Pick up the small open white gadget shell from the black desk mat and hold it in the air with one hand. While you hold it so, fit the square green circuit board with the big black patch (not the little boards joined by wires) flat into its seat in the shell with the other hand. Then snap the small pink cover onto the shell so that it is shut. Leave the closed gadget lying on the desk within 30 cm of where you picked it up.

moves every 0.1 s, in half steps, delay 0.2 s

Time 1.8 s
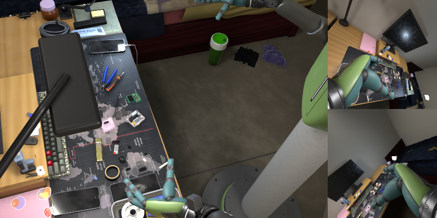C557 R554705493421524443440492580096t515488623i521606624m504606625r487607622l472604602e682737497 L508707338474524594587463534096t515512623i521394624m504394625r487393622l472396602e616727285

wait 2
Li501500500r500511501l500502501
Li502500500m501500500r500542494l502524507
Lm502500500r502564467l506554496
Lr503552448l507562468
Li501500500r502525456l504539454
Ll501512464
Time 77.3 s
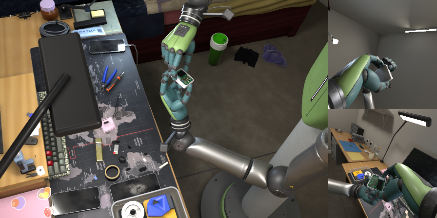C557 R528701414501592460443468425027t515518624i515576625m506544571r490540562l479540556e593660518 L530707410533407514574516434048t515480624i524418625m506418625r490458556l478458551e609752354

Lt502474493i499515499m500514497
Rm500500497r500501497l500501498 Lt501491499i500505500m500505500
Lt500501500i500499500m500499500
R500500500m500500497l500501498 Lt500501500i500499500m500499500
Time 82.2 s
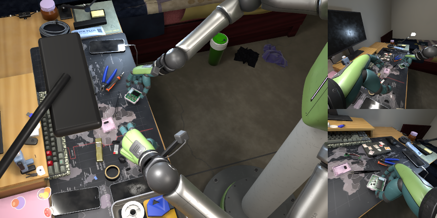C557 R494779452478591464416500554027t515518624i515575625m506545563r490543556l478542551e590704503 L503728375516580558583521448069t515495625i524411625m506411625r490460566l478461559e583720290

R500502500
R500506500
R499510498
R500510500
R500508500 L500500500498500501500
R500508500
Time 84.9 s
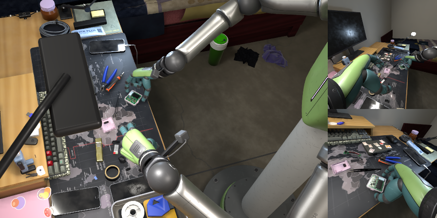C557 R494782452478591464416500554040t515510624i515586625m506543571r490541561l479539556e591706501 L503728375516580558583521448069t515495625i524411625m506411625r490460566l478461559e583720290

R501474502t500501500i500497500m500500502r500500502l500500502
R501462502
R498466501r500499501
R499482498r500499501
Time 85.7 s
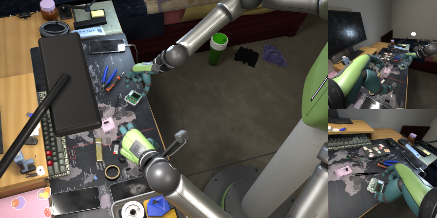C557 R494775452478591464416500554038t515510624i515583625m506543574r490540566l479539559e591702504 L503728375516580558583521448069t515495625i524411625m506411625r490460566l478461559e583720290

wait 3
R501488504t500498500i500502500
R503474508
R504454511499498503500e505470526
R508438512499492503500 L499502503
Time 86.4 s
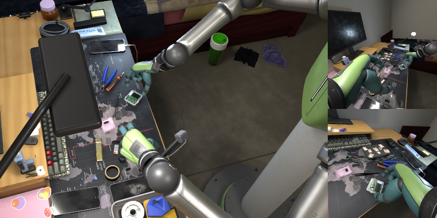C557 R494773453477591464416500554039t515510624i515584625m506543574r490540566l479539559e591702505 L503728375516580558583521448069t515495625i524411625m506411625r490460566l478461559e583720290

R517430511499482504500 L493508511495502504500
R522424507499472509500 L485518522488506508500
R526424501496462514500e531450552 L472532542480512516500
R530424494496454514500 L459546557471516521500
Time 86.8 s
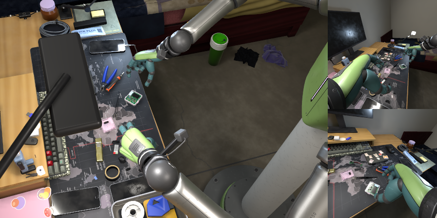C557 R497757455478590461410497543041t515509624i515585625m506543574r490540566l479539559e595693515 L502730377514583554581521446069t515495625i524411625m506411625r490460566l478461559e581720292

R531426493497452516500 L449556571464518525500
R529430492495452515500 L448558574463520528500
R527436492496456512500e510414522 L455554569467518527500
R524440491496460512500e496394508 L458550562471516525500
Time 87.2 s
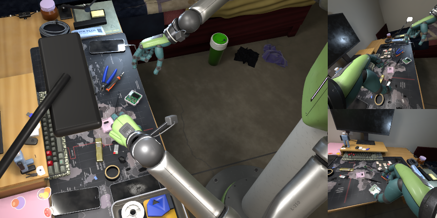C557 R504742453483586453401486510041t515509624i515585625m506543574r490540566l479539559e601680524 L491741390505595531569520430069t515495625i524411625m506411625r490460566l478461559e568721306

R521450488496466512500e478368485 L464544553474514522500
R514458493498474511500e460346453 L469536545479512518500
R510464503499480509500e462360441 L475530537482510515500
R512466504500482506500e478402450 L478528533483508512500
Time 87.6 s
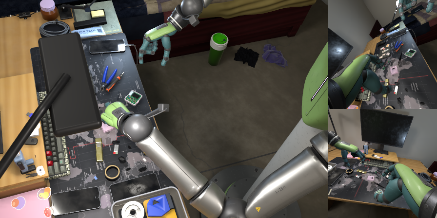C557 R509731451488584447403478487041t515509624i515585625m506543574r490540566l479539559e600662524 L484750400493599514559515420069t515495625i524411625m506411625r490460566l478461559e561722317

R515468501499480504500e492442471 L479528535483508512500
R518460496498472507500e504464488 L471538542480512516500
R524444491498460511500e512470498 L463554556474516522500
R529432492496454514500e515470501 L461564558474514522500
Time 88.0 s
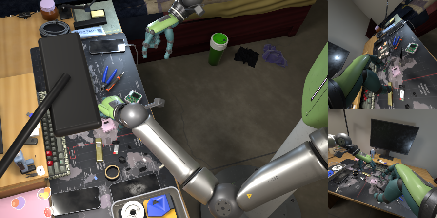C557 R512722451492583445409472470041t515509624i515585625m506543574r490540566l479539559e596638515 L477758409482598500550509414069t515495625i524411625m506411625r490460566l478461559e556721329

R531428491497452516500e515474499 L469566545479512518500
R531430491497454516500e514484504 L482560528485508512500
R528436490498456513500e512496509 L493550511
R521448495497464510500e508504510 L497534503
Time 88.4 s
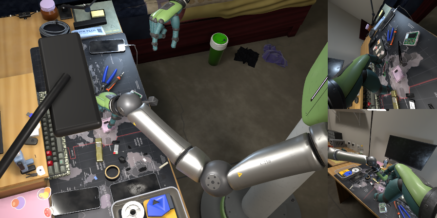C557 R519707449502582443428462442041t515509624i515585625m506543574r490540566l479539559e599633515 L470772418470594486541500409069t515495625i524411625m506411625r490460566l478461559e553720344

R513466495498476507500e505506507 L500518500501500502500
R508480497499486504500e501504504 L500508500
R504490499
L500500500
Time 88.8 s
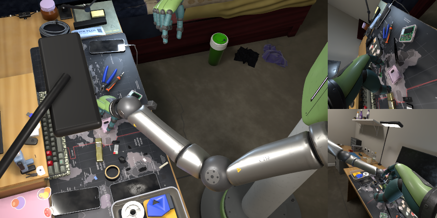C557 R523699448508582444443458430041t515509624i515585625m506543574r490540566l479539559e600633517 L470777418468594486541500409069t515495625i524411625m506411625r490460566l478461559e553721345

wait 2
Li500499500m500501500
Lt500504500i498495500m500513496
Lt500510500i495489500m499534481
Lt500515499i494487499m500540463
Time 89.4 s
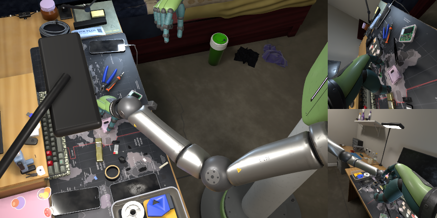C557 R523699448509582444444458429041t515509624i515585625m506543574r490540566l479539559e600633517 L470777418468594486541500409069t515495625i524411625m506411625r490460566l478461559e554721345

Lt500513498i494488498m500528458
Lm501513472
hold
Li499500500m501502493
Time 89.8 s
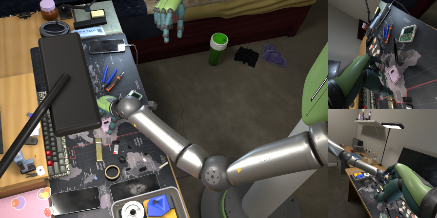C557 R523699448509582444444457429041t515509624i515585625m506543574r490540566l479539559e600633517 L470777418468594486541500409069t515509624i517397625m505453590r490460566l478461559e554721345

hold
hold
Lm500500499
hold
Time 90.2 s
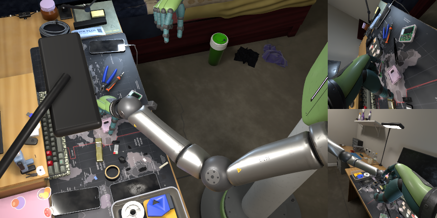C557 R523699448509582444444457429041t515509624i515585625m506543574r490540566l479539559e600633517 L470777418468594486541500409071t515512623i515394624m507457574r490460566l478461559e554721345

Lt500492502i500502501
L502504499t500487502i500507502
L504506501t500485500i500511502
L504508501500498500500t500488495i500512501
L503508501t500490489i500512495
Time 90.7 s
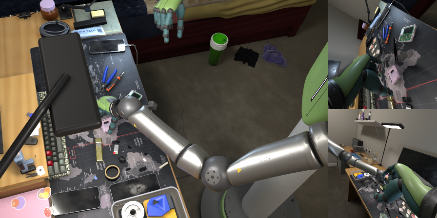C557 R523699448509582444444457429041t515509624i515585625m506543574r490540566l479539559e600633517 L470777418468594486541500409060t515503625i515399625m506457574r490460566l478461559e554721345

L504510499500498500500t500496494i500510491
L504508499t500497495i500504494
L504508501t500498498i500502496
L504508501500498500500t500494497i500503501m500500499r500500499
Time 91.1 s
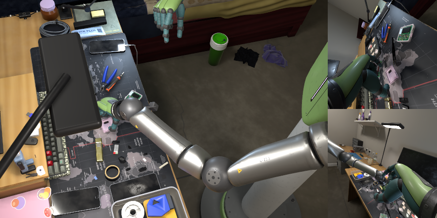C557 R523699448509582444444457429041t515509624i515585625m506543574r490540566l479539559e600633517 L471779418469594485542500409040t515491616i515415619m506457574r490460566l478461559e555722345

L504510501t500500499i500501498m499500500r500500501
L504508501t500498499i500502500m499500500r501500500
L504510501500498500500t500495499i500506499m500500498r500499498l501500498
L504508501t500502500i500500498m501500500r500499500l501500500
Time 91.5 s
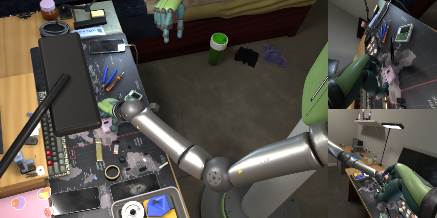C557 R523699448509582444444457429041t515509624i515585625m506543574r490540566l479539559e600633517 L472781418469594485543500410036t515488614i515417617m506457574r490460566l478461559e555723345

L504508501r500500501
L502508499500498500500
L502510499m500500501
L500510500
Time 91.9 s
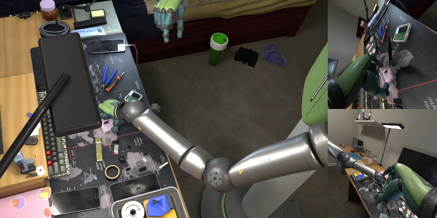C557 R523699448509582444444457429041t515509624i515585625m506543574r490540566l479539559e600633517 L473783418469594485544500410036t515489614i515418616m507457574r490460566l479461559e556724346

L500510500
L500510500
L500510500
L500510500
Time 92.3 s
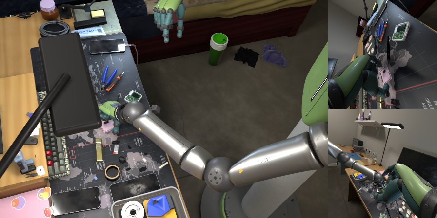C557 R523699448509582444444457429041t515509624i515585625m506543574r490540566l479539559e600633517 L473785418469594485545500410038t515490614i515417616m507457574r490460566l479461559e557725346

L500510500
L500510500
L500510500
L500500500
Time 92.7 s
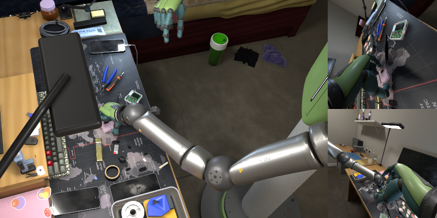C557 R523699448509582444444457429041t515509624i515585625m506543574r490540566l479539559e600633517 L473787418469594485545500410038t515490614i515417616m507457574r490460566l479461559e557725347

Lt500499500i500499499
hold
hold
hold
hold
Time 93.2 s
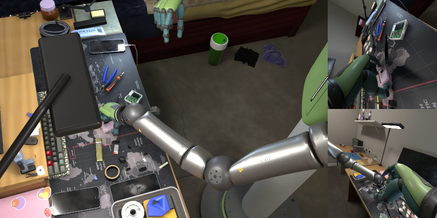C557 R523699448509582444444457429041t515509624i515585625m506543574r490540566l479539559e600633517 L473787418469594485545500410038t515489614i515416614m507457574r490460566l479461559e557725347

L499504498t500499498i500502498
L499508498t501495493i501506493
L497510499
L497508499t501496495i500505496
L498504501t500500499i499500500
Lt500497500i500503500m500500499r500500499
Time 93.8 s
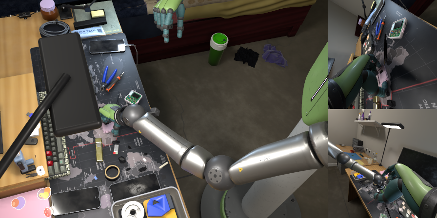C557 R523699448509582444444457429041t515509624i515585625m506543574r490540566l479539559e600633517 L472789418469594485545500411031t516485608i516422608m507457574r490460566l479461559e557725348

Lt500496501i500504500m500500497r500500497l500500498
Lt501496500i501504499
Lm500500497r500500497l500500497
Lm500500497r500500497
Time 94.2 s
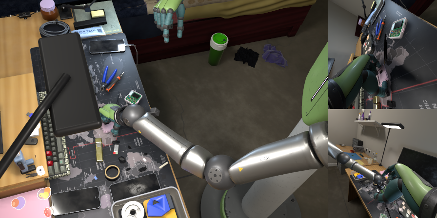C557 R523699448509582444444457429041t515509624i515585625m506543574r490540566l479539559e600633517 L472789418469594485545500410030t515485608i516422608m507457572r490460564l479461558e557725348

L499502498r500499498l500499498
L499496498
L502488499
L506474498502500495500
L511460494509500488500t499495499i500505499m500499498r499499498l500500499
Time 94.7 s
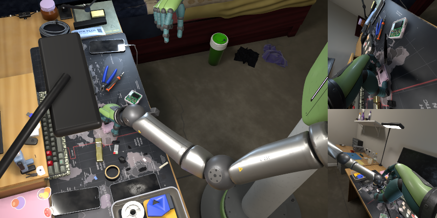C557 R523699448509582444444457429041t515509624i515585625m506543574r490540566l479539559e600633517 L472788418469594485545500410030t516484608i516422608m507457569r490459561l479460555e557725348

L517446490519498481500t499494499i500506498l500500498
L531436485525498470500m500500497r500499498
L539430480530498460500t500493499i501507498m500500497r500499498l500500498
L547428477536496453500t501492499i501508498r500499498l500499498
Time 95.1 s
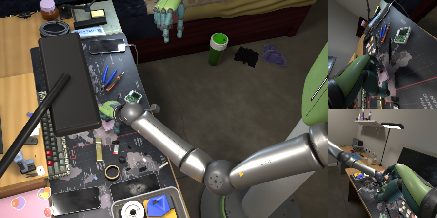C557 R523699448509582444444457429041t515509624i515585625m506543574r490540566l479539559e600633517 L475780417477597491545503411030t516484608i516422608m507456568r490458560l478459554e556724343

L551428476539496450500t501492498m500499498r500499498
L549430476540496452500
L549432476538496452500
L549432476538496451500
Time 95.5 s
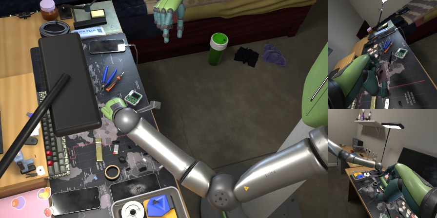C557 R523699448509582444444457429041t515509624i515585625m506543574r490540566l479539559e600633517 L486765413508598516550510414030t515484608i516422608m507456565r490457558l478459552e557724332

L551432477539496450500
L550434480539496450500m500500499r500500499l500500499
L548440487539498450500
R501500497e503508508 L544444493539498450500
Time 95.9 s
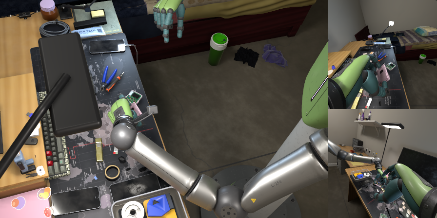C557 R523699448509582444444457429041t515509624i515585625m506543574r490540566l479539559e600633517 L498749409539581543557515419030t516484608i516422608m507455564r490457557l478458552e561726325

R502500489498500501500e504514511 L541448502539496450500
R506500481497500503500e504516511 L539452509539496450500
R510500473495500504500e505520513 L539456514539496450500
R509500467495500504500e505526515 L538456516540496452500
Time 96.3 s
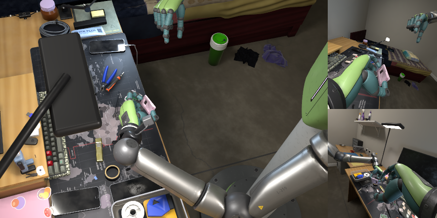C557 R523699446508582443444457430041t515509624i515585625m506543574r490540566l479539559e601636518 L509734409563541566566515427030t516484608i516422608m507455563r490457556l478458551e570733324

R510500462493500505500e503532516 L538454518540496452500
R512498462493500505500e503532516 L538456518538496452500
R513498459493500505500 L541456519538496452500
R511498460494500506500 L541458519538496452500
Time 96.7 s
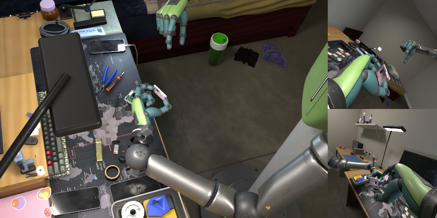C557 R525699440506580440445453431041t515509624i515585625m506543574r490540566l479539559e602640521 L517723412568502573573512432030t516484608i516422608m507455563r490457556l478458551e577739328

R511500460494500506500 L538460518535498456500e565532528
R512500462493500505500 L533464516531498461500e559526523
R509500465493500505500 L523474511522498473500e543516514
R508500469495500504500 L516484509515498482500e527510505
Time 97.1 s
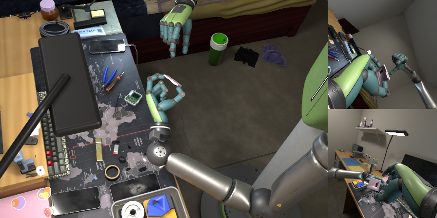C557 R528698431503577436447447433041t515509624i515585625m506543574r490540566l479539559e601645522 L525712416559459570577503436030t516484608i516422608m507455563r490457556l478458551e591747334

R506500476497500503500 L508492506e513504500
R505500483496500501500 Le504502501
R502500493 L500500500500500500500
L500502500
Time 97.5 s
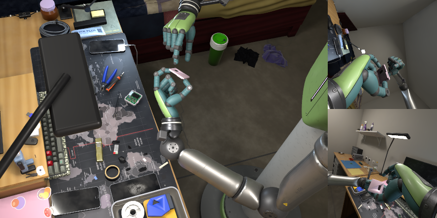C557 R529698424501575434449443435041t515509624i515585625m506543574r490540566l479539559e600648522 L528707418551443565578499438030t516484608i516422608m507455563r490457556l478458551e598749335

hold
hold
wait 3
R499504498499500503500t500502500i500498500
R499510496499500504500t500503500m500500499r500500499l500500499
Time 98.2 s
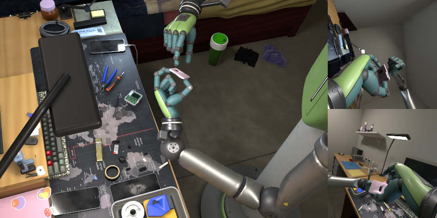C557 R530698423501574433449442436041t515509624i515585625m506543574r490540566l479539559e600649522 L528708418551443565578499438030t516484608i516422608m507455563r490457556l478458551e598749336

R496518495498498505500t500502500i500499500m500501500r500499500l500500501
R494522494496496508500t500502500i500498500m500500499r500500499l500500499
R493524492496498506500t500500501i500499500m500500501r500500501l500500501
R495522491498498505500t500500501 Lt499492498
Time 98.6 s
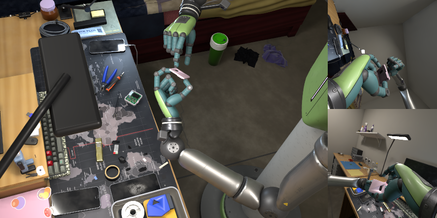C557 R529700423499573432451441436038t515511624i515584625m506544574r490540566l479539559e599652522 L528708418551443565578499438030t516484608i516422608m507455563r490457556l478458551e598749336

R495516491t500499500
R495510493
R496506495
hold
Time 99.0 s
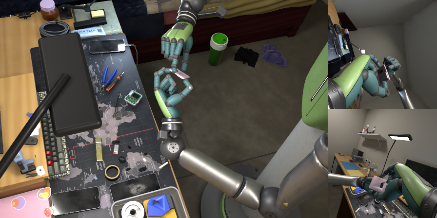C557 R527705421497572431455437437038t515511625i515583625m506544575r490540566l478539560e597658521 L528708418551443565578499438030t515484608i516422608m507455563r490457556l478458551e598749336

R500502500
Rt500503500i500497500
Rt500505500i500495500
Ri500495500
Rt500504500i500495500
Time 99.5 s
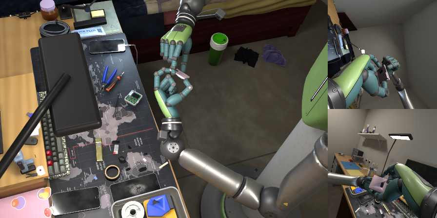C557 R527705420497572431455437437037t515511624i515582625m506544575r490540567l478539560e597658521 L528708418551443565578499438030t515484608i516422608m507455563r490457556l478458551e598749336

Rt500504500
Rt500501500m500500499r500500499l501500499
Rm500500498r500500498
Rl500500498
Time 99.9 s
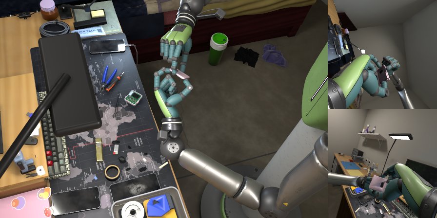C557 R527705420498572431454437437030t515516624i515577625m506544575r490540567l478539560e597658521 L528708418551443565578499438030t514484608i516422608m507455563r490457556l478458551e598749336

Rm500500498r500500498
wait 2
Ri500499500
Ri501500500m500500501r500500501
Rt500499500i500501500
Rt500498500i500502500
Rt500497500i500503500
Rt500498500i500502500
Ri500502500l500500501
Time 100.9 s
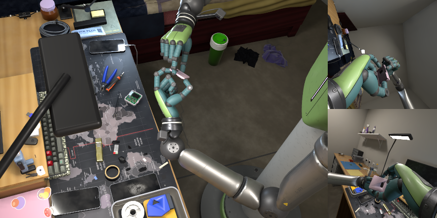C557 R527705420497572431454438437034t515513624i515580626m506544573r490540565l478539558e597658521 L528708418551443565578499438030t514484608i516422608m507455563r490457556l478458551e598749336

Rm500500501r500500501
R500500500496500501500
R500502500493500505500m500500501l501500501 Lt502492498
R501502502493500505500
hold
R500500500
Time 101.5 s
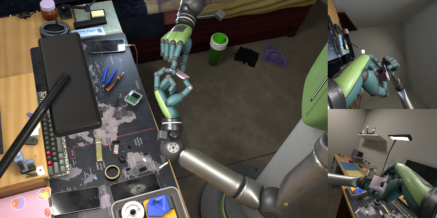C557 R527705420496570429456435439035t515513624i515581626m506544574r490540566l479539559e597662522 L528708418551443565578499438030t515484608i516422608m507455563r490457556l478458551e598749336

hold
Rt500505500i500495500
hold
Ri500495500
Rt501500500i500499500
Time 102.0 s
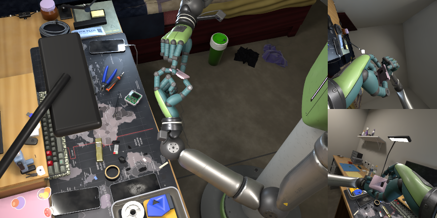C557 R527706421496569428456434439032t515515624i515579626m506544574r490540566l479539559e597662522 L528708418551443565578499438030t516484608i516422608m507455563r490457556l478458551e598749336

Rm500500499r500500499l500500499
Rm500500498r500500498
Rt500502500i501497500l500500498
Ri500497500
Rm500500499 Lt499492499
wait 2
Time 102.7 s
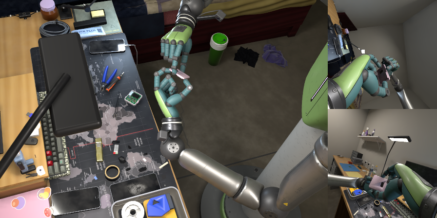C557 R527705420496569428456434439030t515516625i515578626m506544572r490540564l479539558e597662522 L528708418551443565578499438030t516484608i516422608m507455563r490457556l478458551e598749336

Rt500506499i501493499r500501499
Rt500511498i501489498m500500497r500501498l500501498
Rt501513498i501486498r500500497
Ri501487498m500500497r500500497l501501498
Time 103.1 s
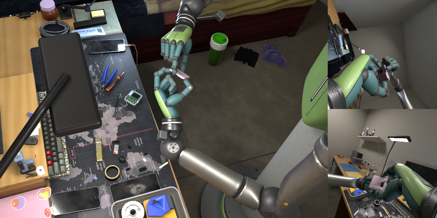C557 R527706420496569428456434439029t515517624i515577626m506544571r490541563l479539557e597662522 L528708418551443565578499438030t515484608i516422608m507455563r490457556l478458551e598749336

Rt501513498i501486498m500500497r500500497l501501498
Rm500500497r500500497l500501498
Rm500500497l500500498 Lt501496499i501504499
Rm500500497r499501497l500500498 L499500498t500501500i500501500
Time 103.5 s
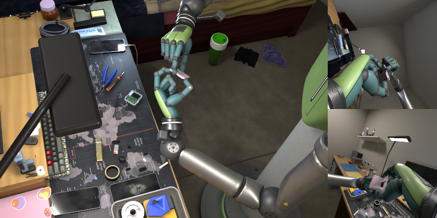C557 R527706420496569428456434439028t515518624i515577625m506544567r491541560l479541554e597662522 L528708418551443565578499438030t515484608i516422608m507455563r490457556l478458551e598749335

Lt500501502i500499502
Lt499502503i499498503
Rm500501499r500501499l500501499 Lt499502504i499497505
Lt500503503i500497504m500501503r500501502l501501502
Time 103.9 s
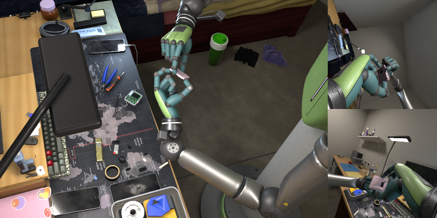C557 R527706420496569428456434439028t515518624i515576625m506544564r490541557l479541552e597662522 L528708418551443565578499438031t515485609i516422609m507455563r490457556l478458551e598749335

hold
Li500499501l500501501
L500502500r500500501l500500501
L497502499m500500504r500502503l500501504
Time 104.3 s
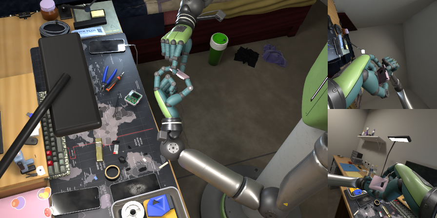C557 R527706421496569428456434439028t515518624i515576625m506545563r490542556l478542551e597662522 L528708418551443565578499438036t514488613i515418614m507456566r490458558l478459553e598749335

L494506494t500501500m500500506r500503504
L492510488m500500506l500500502
L486516479499500503500m500500504r500500502l501500502
R499500503500502500500 L481518471496500506500m500500503r500500502
